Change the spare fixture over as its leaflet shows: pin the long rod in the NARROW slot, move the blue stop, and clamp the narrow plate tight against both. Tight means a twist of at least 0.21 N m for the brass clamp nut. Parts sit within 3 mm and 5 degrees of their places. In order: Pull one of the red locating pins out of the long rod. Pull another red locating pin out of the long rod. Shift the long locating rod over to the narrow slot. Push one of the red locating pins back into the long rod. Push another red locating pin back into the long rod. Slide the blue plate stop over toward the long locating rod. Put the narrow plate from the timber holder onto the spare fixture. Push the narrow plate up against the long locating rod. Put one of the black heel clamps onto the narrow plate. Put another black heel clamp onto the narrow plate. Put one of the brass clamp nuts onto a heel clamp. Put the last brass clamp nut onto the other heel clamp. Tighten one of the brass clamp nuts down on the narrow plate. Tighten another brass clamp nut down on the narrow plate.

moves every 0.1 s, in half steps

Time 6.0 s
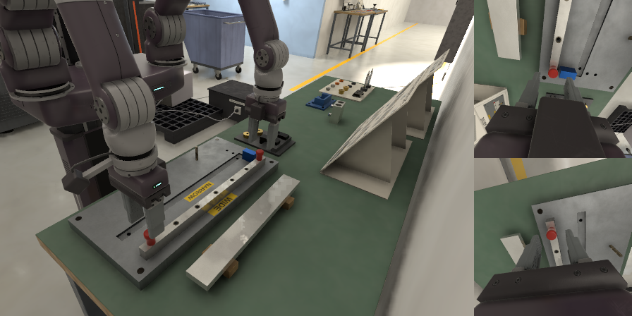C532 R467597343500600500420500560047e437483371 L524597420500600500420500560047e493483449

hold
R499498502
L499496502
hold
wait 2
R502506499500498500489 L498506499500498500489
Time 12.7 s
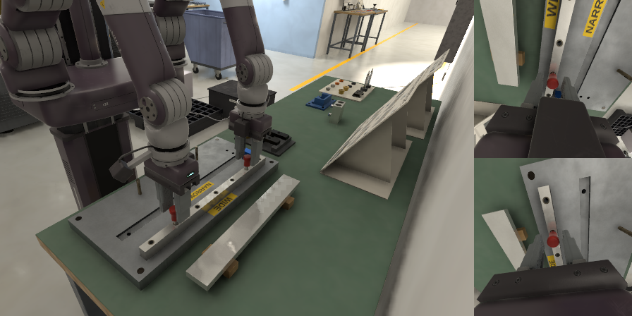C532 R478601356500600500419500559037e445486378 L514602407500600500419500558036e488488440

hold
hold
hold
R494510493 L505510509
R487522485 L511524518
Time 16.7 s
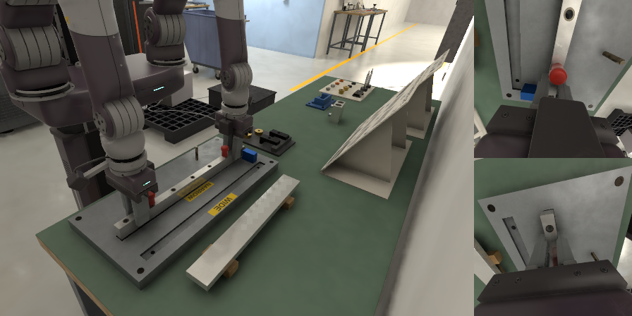C532 R457609359500600500419500559019e440486373 L504610425500600500419500558019e489487444

R501506502 L499506502
R499508502 L498506501
R499508502 L498508501
R499504502
hold
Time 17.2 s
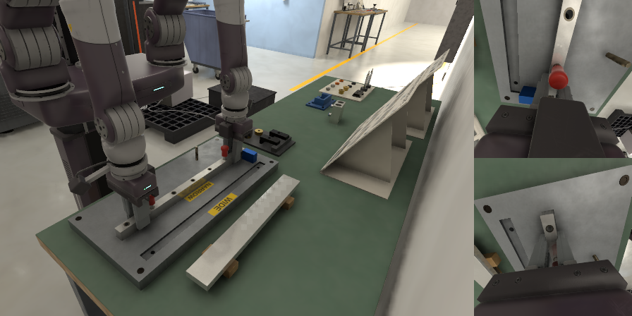C532 R457612359500600500419500559019e441488373 L505613425500600500419500558019e490489443

hold
R501500502500500500517 L498500501500500500517
hold
hold
L499500502
hold
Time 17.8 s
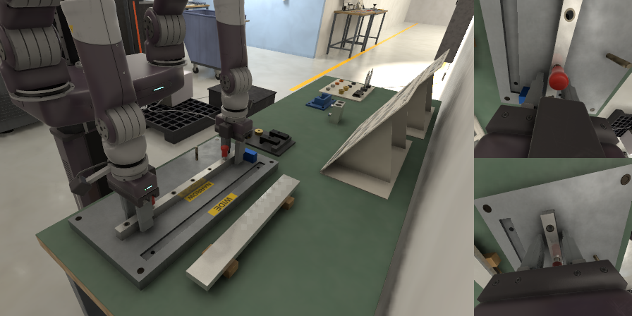C532 R457612360500600500419500559036e442488373 L505613425500600500419500558036e490489443

hold
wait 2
R503486510 L494486493
R509474518 L487472485
R515462525 L481460478
R516456529 L480456474
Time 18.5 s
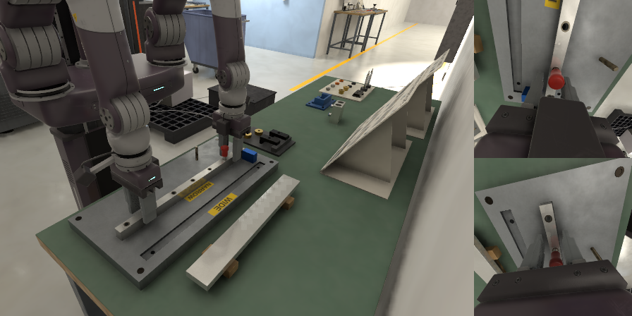C532 R460607362500600500419500559036e441484376 L502608422500600500419500558036e486486443

R516460527 L481460476
R512470521 L484468482
R508482512 L490482488
L495494497
L498498501
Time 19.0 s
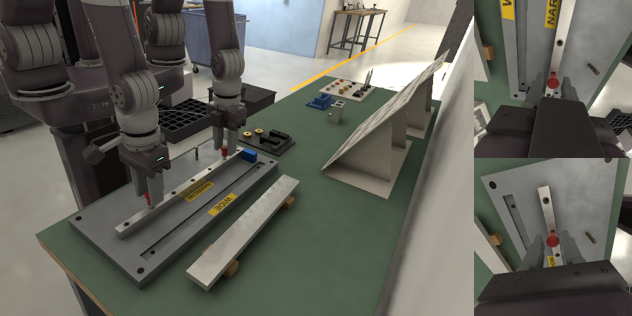C532 R462601367500600500419500559036e440480382 L499602418500600500419500558036e482482443

R499498502500500500464 L499498502500500500464
R499498502
hold
hold
hold
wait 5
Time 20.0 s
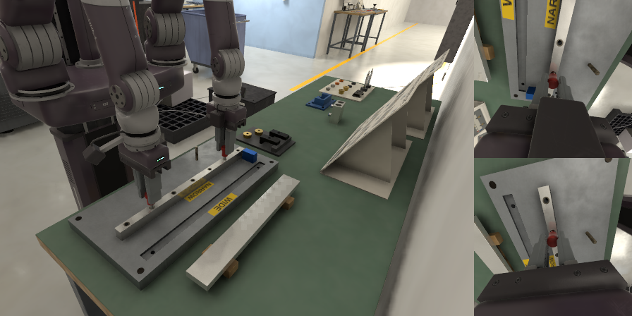C532 R462601367500600500419500559021e440480382 L499602418500600500419500558020e481481443

R498486501 L499488502
R498472501 L497474503
R499460502 L497458503
R499454502 L499452502
R498466501 L499466502
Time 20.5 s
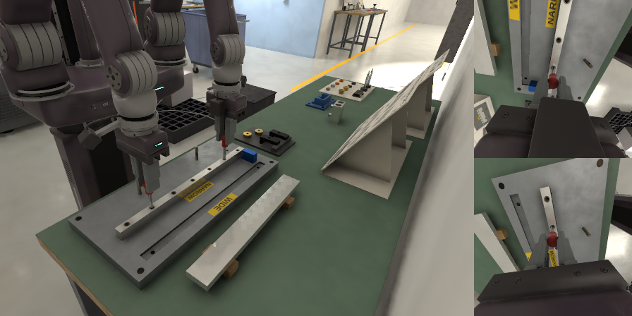C532 R462592367500600500419500559021e435474385 L499593418500600500419500558020e479476447

R496484495 L504484507
R479498471 L521498529
R463504448 L538504554
R457504444 L540504561
R461500451 L532500553
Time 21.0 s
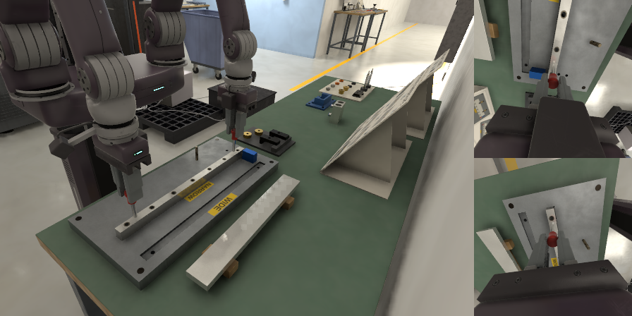C532 R455592356500600501419500559021e431474379 L507593428500600500419500558020e482475453

R473498472 L518498534
R489500491
L501500502
hold
R499498502
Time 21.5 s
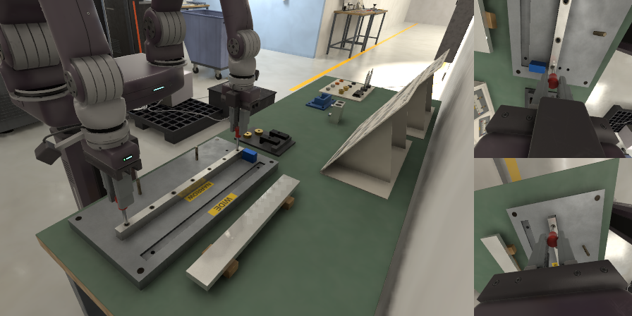C532 R453592354500600500419500559021e429474377 L508593431500600500419500558020e484475455

hold
L499498502
R497498505
hold
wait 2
R500500500 L500500500
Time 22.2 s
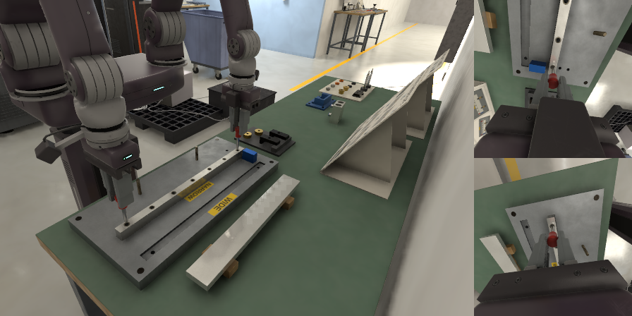C532 R453592354500600500419500559021e429474377 L508593431500600500419500558020e484475455

R500504500 L500504500
R498506501 L500506500
R498506501 L500506500
R498506501 L500506500
R499508502 L498508501
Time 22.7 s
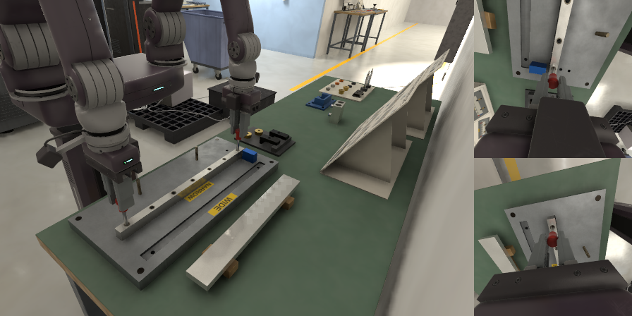C532 R453594354500600500419500559021e430475376 L509595431500600500419500558020e485476454

hold
hold
L499500502498500501500
hold
L499498502
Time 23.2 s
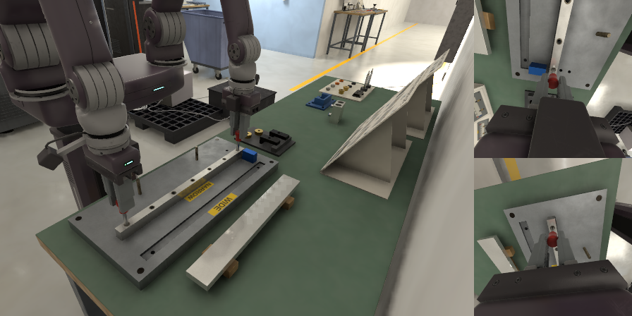C532 R453595354500600500419500559021e430476376 L509596431500600500419500559020e486477454

R498502501 L499500502
R499516502 L499516502
R499532502 L498532501
R499540502 L498540501
R499538502 L498538501
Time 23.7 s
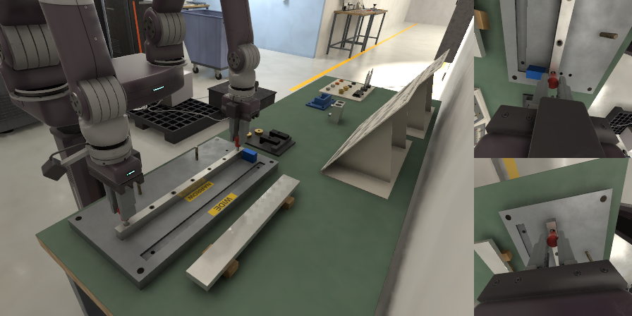C532 R453601354500600500419500559021e433480373 L509602431500600500419500558020e488481451

R497522503e508514492 L499522502e517514485
R497508503499500498516 L499508502500500500516
hold
hold
hold
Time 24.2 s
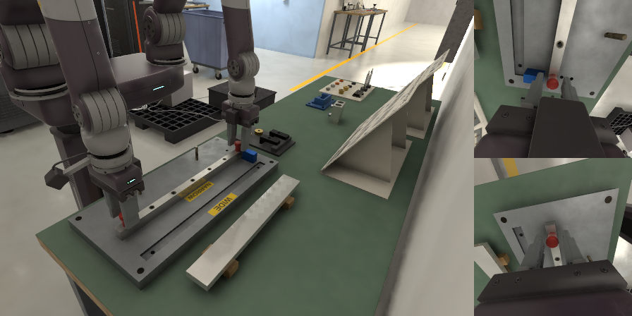C532 R453605354500600500419500559037e434483372 L509605431500600500419500558036e491483449

hold
hold
R499480502 L499478502
R501462502 L501460502499494498500
R504462499 L504450499499474498500
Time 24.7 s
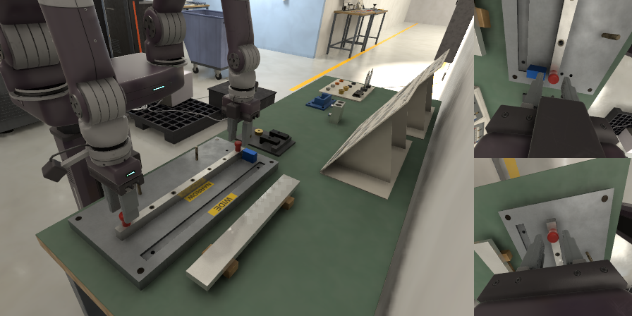C532 R453600354500600500419500559037e433480374 L509600431501600500416501555036e489480451

R515474494500500500511 L506452498500454500500
R550486480 L512468497501436502500
R583498464500498500515 L515488496501424502500
R607512453 L517500495500420500500
R615520451500500500511 L515500494500420500500
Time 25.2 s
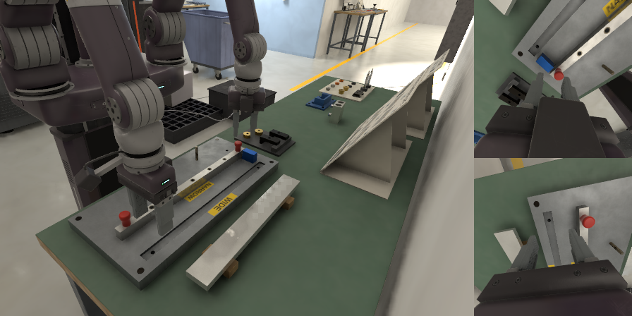C532 R469598347500600500419500558059e439484373 L512595429500600500400500501036e487476453

R617514450 L513500496500420500500
R613506451499498498505 L513502496500420500500
R592500464 L512518497500422500500
R565500473 L512534497500422500500
R535500486 L510536497499436498500
